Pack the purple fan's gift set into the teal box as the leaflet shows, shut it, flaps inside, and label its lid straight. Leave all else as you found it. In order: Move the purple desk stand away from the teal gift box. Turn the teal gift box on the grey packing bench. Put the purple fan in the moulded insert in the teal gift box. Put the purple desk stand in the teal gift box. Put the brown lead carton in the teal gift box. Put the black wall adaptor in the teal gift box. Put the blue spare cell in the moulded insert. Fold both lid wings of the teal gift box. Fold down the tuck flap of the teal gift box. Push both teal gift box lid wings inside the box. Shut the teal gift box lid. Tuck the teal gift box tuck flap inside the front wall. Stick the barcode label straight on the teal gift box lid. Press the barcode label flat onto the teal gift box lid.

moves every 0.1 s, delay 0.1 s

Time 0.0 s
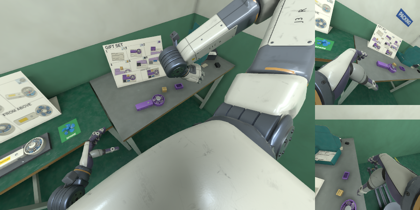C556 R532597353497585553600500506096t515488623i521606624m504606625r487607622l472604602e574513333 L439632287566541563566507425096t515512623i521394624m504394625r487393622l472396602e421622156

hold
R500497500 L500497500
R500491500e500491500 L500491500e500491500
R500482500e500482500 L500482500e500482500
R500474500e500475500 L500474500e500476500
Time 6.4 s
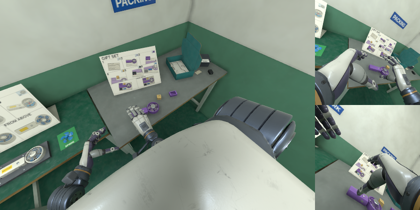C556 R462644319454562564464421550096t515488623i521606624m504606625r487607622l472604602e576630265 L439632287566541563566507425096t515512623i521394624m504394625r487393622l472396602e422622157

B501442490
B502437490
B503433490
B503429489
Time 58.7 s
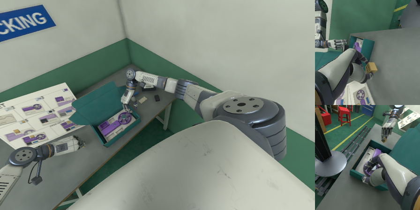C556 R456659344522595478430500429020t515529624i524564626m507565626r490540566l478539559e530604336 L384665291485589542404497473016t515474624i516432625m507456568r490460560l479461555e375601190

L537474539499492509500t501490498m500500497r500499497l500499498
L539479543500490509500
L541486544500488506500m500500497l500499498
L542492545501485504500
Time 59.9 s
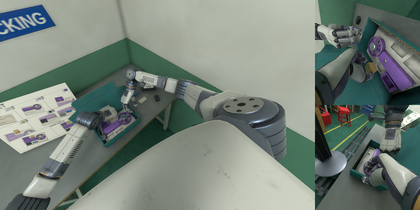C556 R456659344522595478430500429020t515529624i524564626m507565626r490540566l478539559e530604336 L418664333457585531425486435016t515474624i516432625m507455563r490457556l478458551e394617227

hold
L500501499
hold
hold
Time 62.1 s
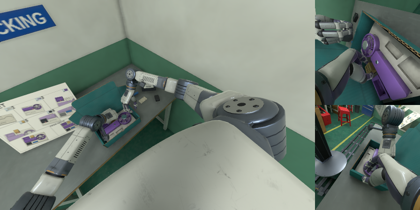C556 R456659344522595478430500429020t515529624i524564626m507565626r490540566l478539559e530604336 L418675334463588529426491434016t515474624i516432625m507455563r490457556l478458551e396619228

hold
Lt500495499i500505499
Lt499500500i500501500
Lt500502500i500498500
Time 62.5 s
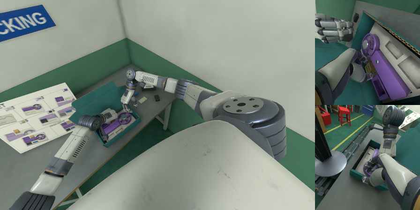C556 R456659344522595478430500429020t515529624i524564626m507565626r490540566l478539559e530604336 L417675334464589528425491434016t516475624i515432625m507455563r490457556l478458551e396619228

Lt500503500i500496500
Li500497500
Lt500502500m500500501r500501501l500501501
Li500499500m500501505r500502504l500502503
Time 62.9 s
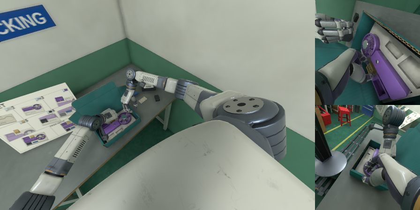C556 R456659344522595478430500429020t515529624i524564626m507565626r490540566l478539559e530604336 L417675334464589528425491434021t515478624i515428625m507455563r490457556l478458551e396619228

Lm500501506r500501503l501503505
L500495500t500501500i500499500m500500506r500502506l501501503
L501486499m500500506r500501505l501502503
L502477498m500500505r500500504l501501503
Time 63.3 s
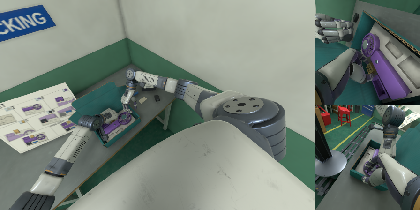C556 R456659344522595478430500429020t515529624i524564626m507565626r490540566l478539559e530604336 L417674334464589528425491434022t515479624i515427625m507456569r490459560l478460555e396619228

L504472495r500500502
L505474494m500500502r500500502
L506478495l500500501
L504486497r500500502l500500501
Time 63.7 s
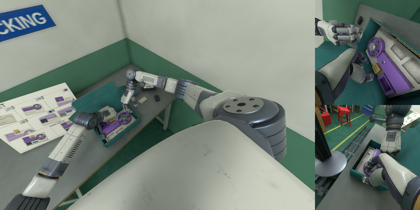C556 R456659344522595478430500429020t515529624i524564626m507565626r490540566l478539559e530604336 L419665332464589529425491434023t515479624i515427625m507456574r490460564l479462558e393617227

L502493498l500500501
Ll500499501
hold
hold
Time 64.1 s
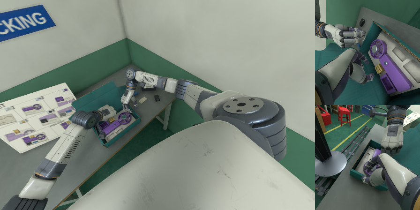C556 R456659344522595478430500429020t515529624i524564626m507565626r490540566l478539559e530604336 L420661331464589528425491434023t515479624i515427625m507456574r490460566l479461559e392617226

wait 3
Rt500499500i500502500m500499499
Rt499490502i499512502m499492494
Rt499476502i497527502m498481477
Rt500466499i496533499m499481461
Rt500469497i493528496m499489460
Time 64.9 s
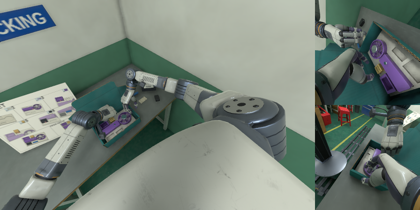C556 R456659344522595478430500429032t514519626i523578628m506554616r490540566l478539559e530604336 L420661331464589528425491434023t515479624i515427625m507456574r490460566l479461559e392617226

Rt501481497m500498476
Ri496506498m501499492
Rt500498499m501500496
hold
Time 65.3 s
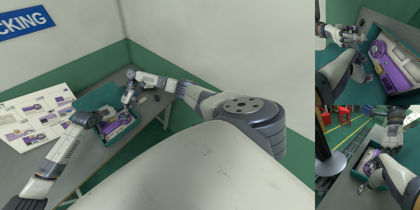C556 R456659344522595478430500429070t515489623i516605624m505543577r490540566l478539559e530604336 L420661331464589528425491434023t515479624i515427625m507456574r490460566l479461559e392617226

R498501495502501501500t500511501i500489502
R496501485506502504500t500517501
R495502477510505507500t500515501i500486501 L498494497501500497500
R496502475513509509500t500505501i500496501 L495484490503499492500
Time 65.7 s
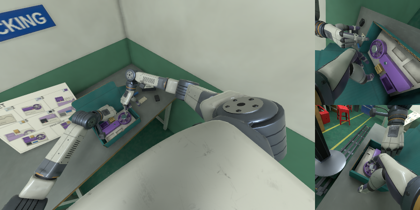C556 R455659342520596481429501430056t515498624i515596626m506543575r490540566l478539559e532605336 L420661331464589528425491434023t515479624i515427625m507456574r490460566l479461559e393617226

R497502479513513510500t501519500i501479500m500500497r500500498l501500498 L491473484505499487500
R498501485511515509500t500502500i500499499m500501500r499500500l501500500 L488466479507500484500
R499501493509517508500m500500501r500500501 L486463477508500482500
R501500500508518507500t499494499i499505499r500500501 L485462477508500481500
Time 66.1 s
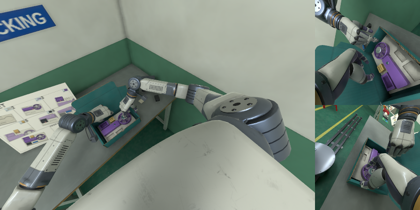C556 R453660335507600496419503442033t516514625i516580626m506543573r490540565l479539558e545609332 L417652327477591533426506433023t515479624i515427625m507456574r490460566l479461559e387614218

R503500504507519506500t500496500i500501500 L485463478508499480500
R504500508506520505500i500499500 L484464479509499480500
R505500510505520504500t500499500 L482465479509498481500
R506500512504520504500 L480466479509498481500
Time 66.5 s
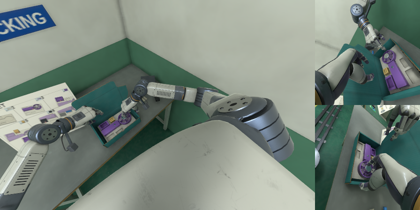C556 R453660336499600505407501464044t515506625i515587625m506543575r490540566l479539559e555611329 L412637318501590543431532435023t515479624i515427625m507456574r490460566l479461559e381610203

R506500514503520504500 L478467480509497481500
R506500516503521503500 L477469481510496481500
R507500517502521503500 L474471482511495482500
R508500517502521502500 L472473483511495483500
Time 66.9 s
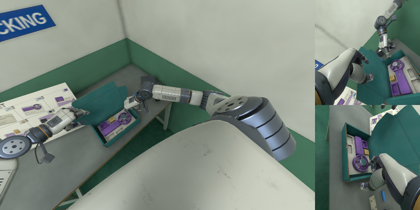C556 R455660341496599510401498487043t515507624i515587625m506543575r490540566l479539559e561612325 L406625311518583553443553437023t515479624i515427625m507456574r490460566l479461559e380607190

R510501518502521502500 L469475485511494484500
R510501519503521501500 L467478488510493484500
R512502519502521501500 L469483491509492486500
R513502520502521500500 L474487494508493489500e510509495
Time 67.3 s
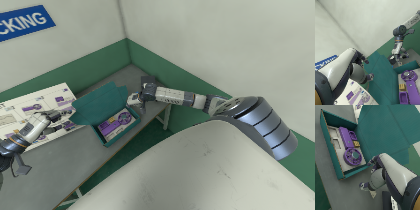C556 R459660349497599514402494520043t515507624i515587625m506543575r490540566l479539559e565615321 L393613305532567567464574444023t515479624i515427625m507456574r490460566l479461559e385611183

R515503520502521500500 L483493496505495494500
R516503520502520499500 L492497499
R517503520501521499500
R518504521501521499500 L500500500
